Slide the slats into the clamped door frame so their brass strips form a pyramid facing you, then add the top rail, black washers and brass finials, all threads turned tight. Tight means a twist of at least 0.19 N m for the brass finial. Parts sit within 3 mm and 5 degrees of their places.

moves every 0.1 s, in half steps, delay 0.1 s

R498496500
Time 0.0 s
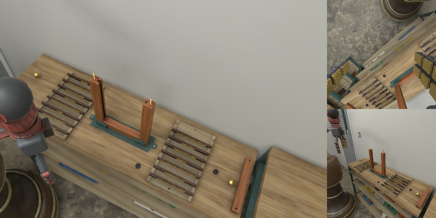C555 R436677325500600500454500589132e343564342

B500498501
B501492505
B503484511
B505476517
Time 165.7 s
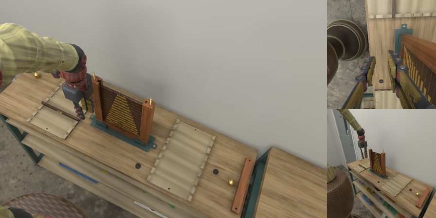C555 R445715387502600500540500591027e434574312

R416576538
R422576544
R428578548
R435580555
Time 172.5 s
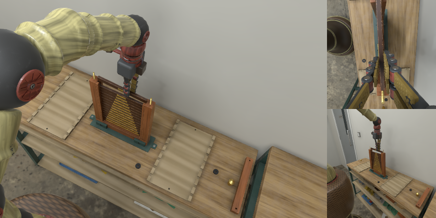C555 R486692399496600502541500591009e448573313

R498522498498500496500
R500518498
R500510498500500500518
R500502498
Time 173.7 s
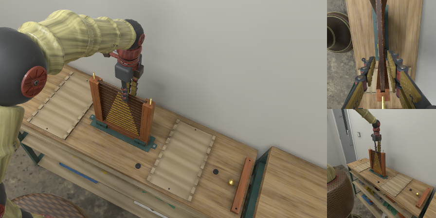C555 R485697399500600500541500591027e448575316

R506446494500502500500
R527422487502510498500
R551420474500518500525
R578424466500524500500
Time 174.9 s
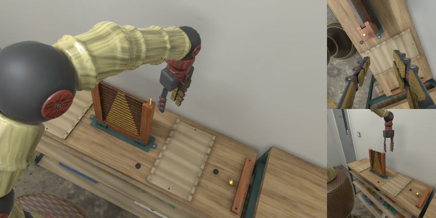C555 R524687383499600501578500562052e460574310

R590568460500530498500
R588570460500532498500
R588570460500532498500
R588570462500532498500
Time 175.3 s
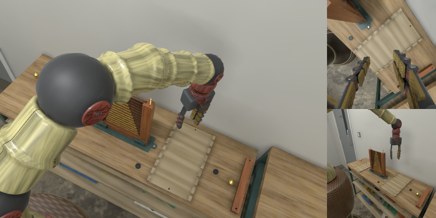C555 R542701375499600501590500543052e472580313

R588568462500532498500
R586568462500532498500
R586568462500530498500
R586568462500530498500
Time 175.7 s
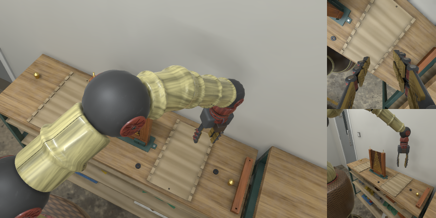C555 R563717367499600501598501520052e490593315

R588568462500532498500
R588568462500532496500
R586568462500532496500
R586568464500532498500
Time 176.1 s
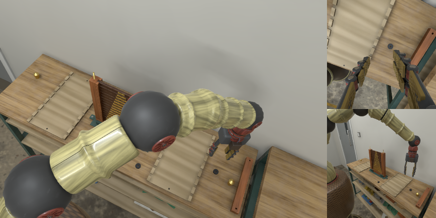C555 R581732359499600501600501497052e504606315

R586568464500532498500
R588568462500532498500
R586568462500530496500
R582564464500530496500
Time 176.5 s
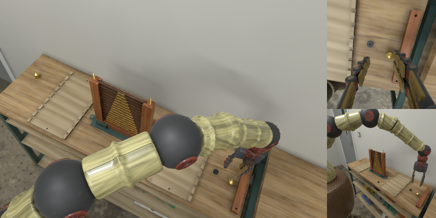C555 R597744352499600501597501478052e514618313

R576560468498528498500
R561546475500522498500
R541534482500516498500
R518514491
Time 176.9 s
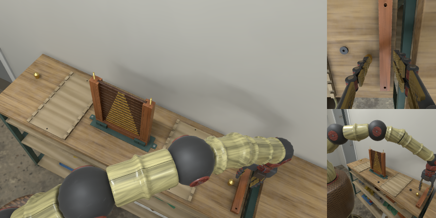C555 R612756346499600501592501461052e525635311

hold
hold
R496496500500500498500
hold
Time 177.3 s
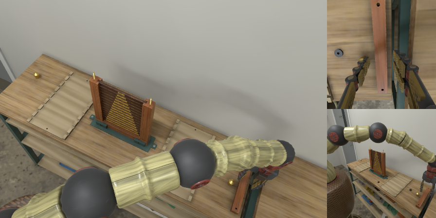C555 R614757346500600501591500459052e527638311

hold
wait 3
R494494500
hold
hold
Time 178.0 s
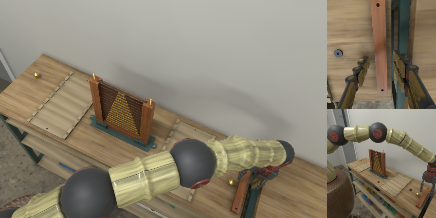C555 R614757346500600501591500459052e526638311

R498496500
hold
R498502500
R496516500
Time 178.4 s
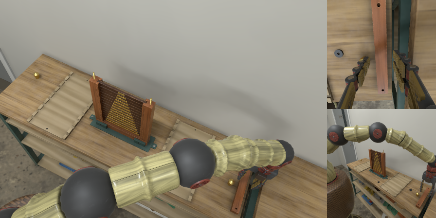C555 R613757346500600501591500459052e526638311

R494532500
R496542500
R498540500
R498532500
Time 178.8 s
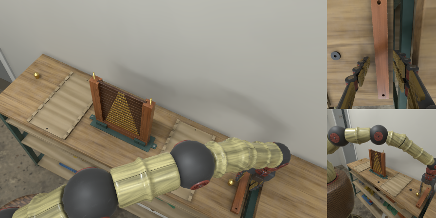C555 R613763346500600501591500459052e527642311

R496518500500500498460
R496506500500500498460
R496500498500500500460
hold
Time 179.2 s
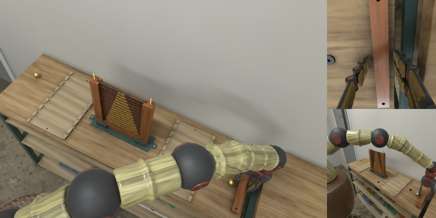C555 R613769346501600500591500459052e528646312

R496496498500500500460
R498494500500500500460
R498494500500500500465
hold
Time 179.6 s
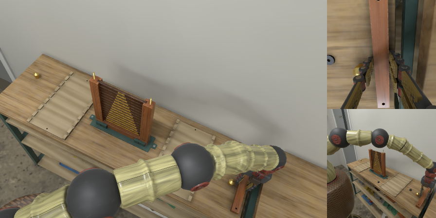C555 R613769346500600500591500459032e528646312

hold
hold
hold
R494470500
R490446502
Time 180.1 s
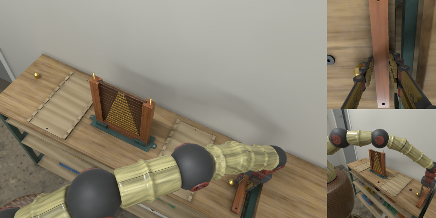C555 R613769346500600500591500459031e528646312

R473424513500492498500
R449424522500482500500
R430422533500474500500
R422418536500470502500
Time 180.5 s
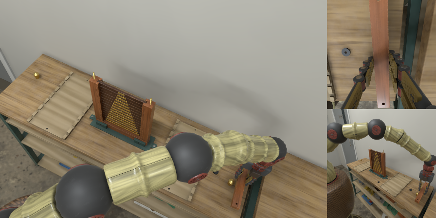C555 R607755349501600501594499466031e524634312

R418418538500470502500
R418418540500470502500
R416420540500470502500
R418418540500470502500
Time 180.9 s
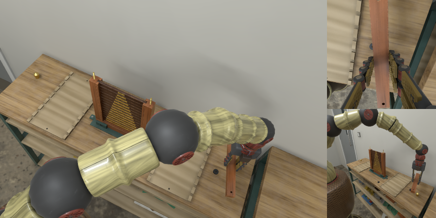C555 R591740357501600501599499487031e512616315

R416418540500470502500
R418416540500470502500
R416418538498470502500
R416418540500470502500
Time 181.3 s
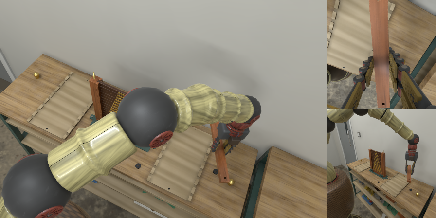C555 R574724366501600501600499508031e499601316

R416420540500470502500
R416418540500470502500
R416418538500468502500
R418418540500468502500
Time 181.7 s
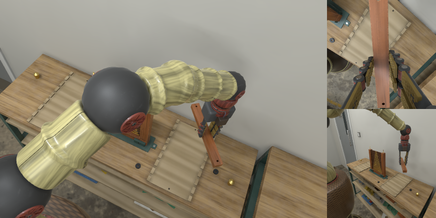C555 R558708374501600501596499529031e486590316

R418418540500470502500
R416418540500470502500
R416418540500468500500
R414422540500466500500
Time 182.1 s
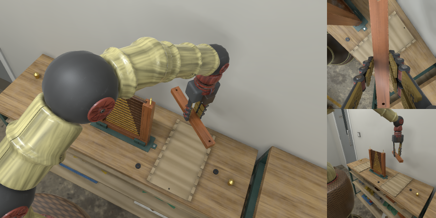C555 R542693382501600501587499549031e474581315

R416430538500466502500
R414440534500466502500
R408450534500468502500
R396456533500472502500
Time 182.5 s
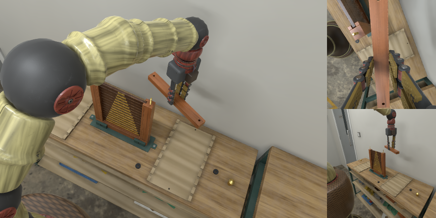C555 R525680389501600501573499568031e463575313

R388466531500474502500
R384478528500474502500
R385488526500472502500
R387494526500472502500
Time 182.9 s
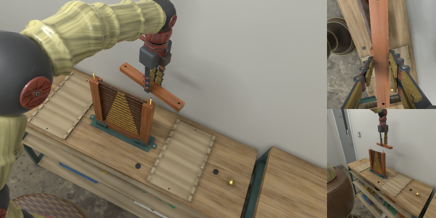C555 R502675396501600501559499581031e452571310

R393498523500472502500
R405502519500472502500
R437514511500482502500
R470526505
